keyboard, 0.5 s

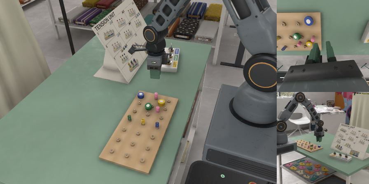R 47 587 835, 0 100 1, 19 -1 98, 21. Base. Camera 701, -3 63 77, 100 4 0

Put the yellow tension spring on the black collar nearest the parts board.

> a34 f13 s112
